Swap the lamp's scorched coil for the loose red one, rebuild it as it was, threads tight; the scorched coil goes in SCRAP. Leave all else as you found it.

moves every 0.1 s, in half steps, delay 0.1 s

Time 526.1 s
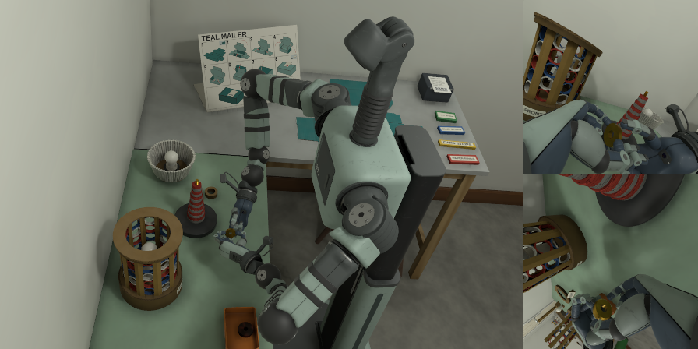C544 R510813504478478405493598479023t513515604i513564605m505537561r492534555e522746599 L508811505494521598600500506017t514481591i514442592m505462553r492464547e536768407

R502498498t500504500i500495500
hold
Rt500505500i500495500
Rt500501500i500498500
Rt500505499i500494499m500500499r500500499
Rt500510498i501490498m500500497r500500497
Rt500511497i501489497
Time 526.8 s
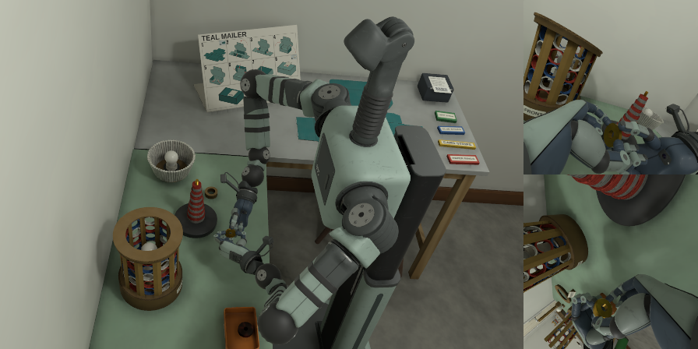C544 R510812504479478405492597479018t513518605i513560606m505537562r492534556e522746599 L508811505494521598600500506017t514481591i514442592m505462553r492464547e536768407

Rt501512497i502487497m500500497
Rm500500497r500500498
Rr500500498 Lt499497499i501505499
Ri501488497m500500497r500500498 Lt500499500i500502500
Lt500501500i500499500
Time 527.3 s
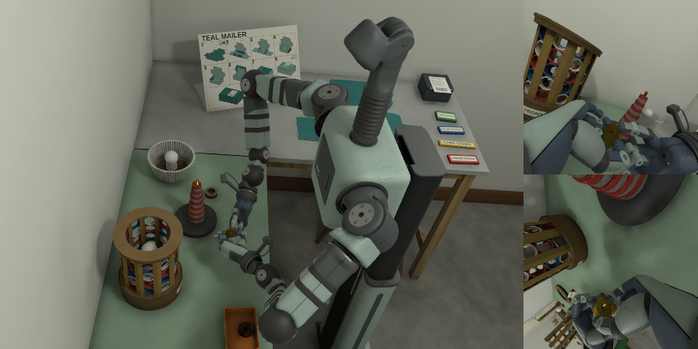C544 R510812503479478405492597479016t513519604i513559605m506537558r492534552e522746599 L508811505494521598600500506017t514481591i514442592m505462553r492464547e536768407

Rm500500498r500500498
Rm500500498r500500498 Lt500501500
Lt500502500i500499500
Rm500501498r500501498 Lt500504500i500497500
Lt499507499i499492499m500501503r500501502
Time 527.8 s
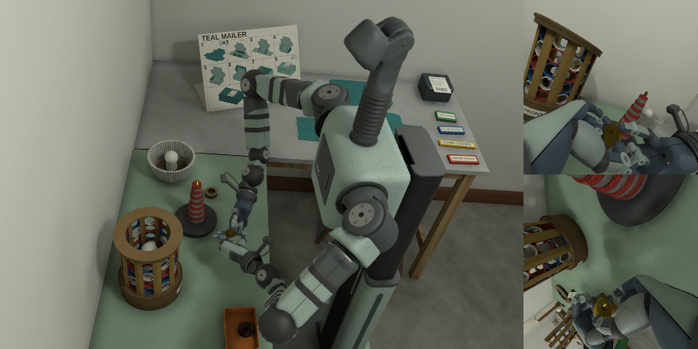C544 R510812504479478405492597479016t513520604i512559605m506537554r492534549e522746599 L508811505494521598600500506020t514484591i514440592m505462553r492464547e536768407

Lt499507500i499491499m500501506r500502505
Lt499504500m500501506r500502505
Rr500501499 Lm500500505r500501505
Lm500500504r500500504
hold
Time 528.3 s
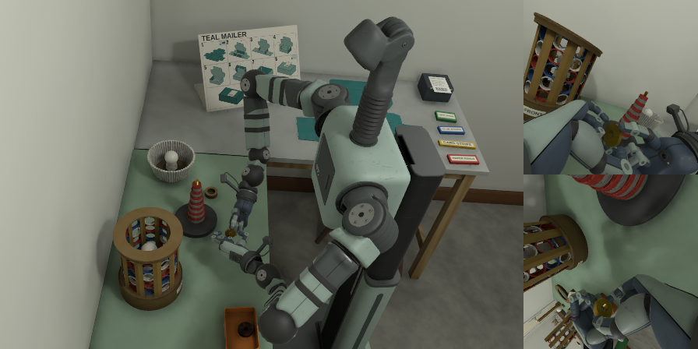C544 R510812504479478405492597479016t513520604i512559605m506538553r492535547e522746599 L508811505494521598600500506031t513490591i513431591m505464559r492466552e536768407

Lr500500502
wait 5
L503498494
L502496488
L503494480
L502492474
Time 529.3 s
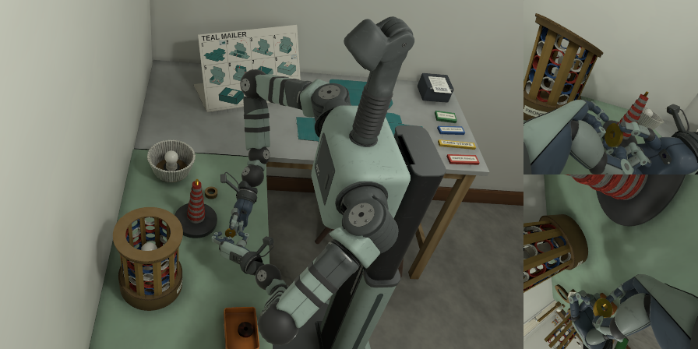C544 R510812504479478405492597479016t513520604i512559605m506538553r492536547e522746599 L508811504494521598600500506031t513490591i513430591m505464562r492466555e536768406

L504492468
L504492466
L504492468
L503492470
L504494476
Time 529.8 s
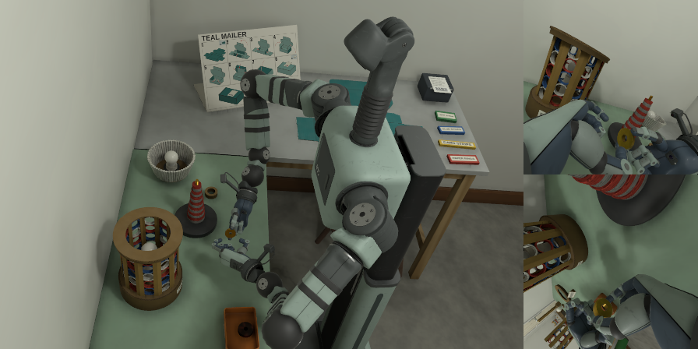C544 R510812503479478405492597479016t513520604i512559605m506538553r492536547e522746599 L508810497494521598600500506031t513490591i513430591m505464562r492466555e537763400

L505496485
hold
R502498500
hold
hold
hold
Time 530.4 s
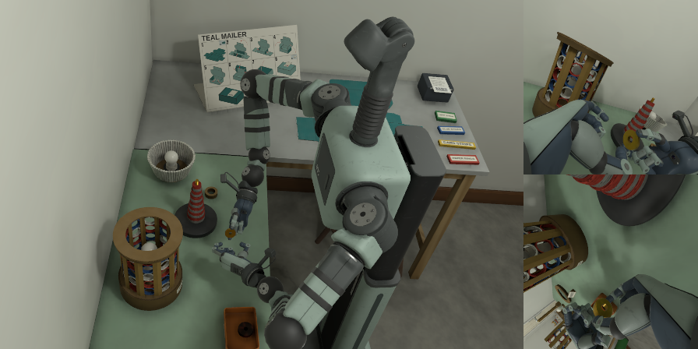C544 R510812504479478405492597479016t513520604i512559605m506538553r492536547e522746599 L509809493495521598600500506031t513490591i513430591m505464562r492466555e538762397

hold
hold
Rt500512498r500501500 L502500502
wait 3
R501498504 L501496492496500501500
R502494511 L501490484492502501500
